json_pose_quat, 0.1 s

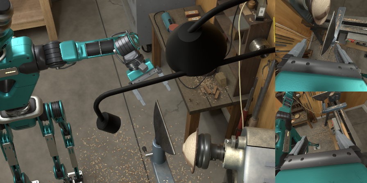R 343 -88 1315, 3 79 -61, 100 -6 -4, 94. L 357 553 1204, 51 38 -77, 13 -92 -37, 94. Camera 1223 304 2279, -63 14 -76, 24 97 -3
{"right": {"position": [0.343, -0.088, 1.315], "rotation": [0.313, -0.661, -0.608, -0.308], "gripper": 0.094}, "left": {"position": [0.357, 0.553, 1.204], "rotation": [0.197, -0.942, -0.010, -0.273], "gripper": 0.094}}

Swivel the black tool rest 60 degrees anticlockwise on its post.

{"left": {"position": [0.357, 0.553, 1.210], "rotation": [0.200, -0.940, -0.010, -0.277]}}
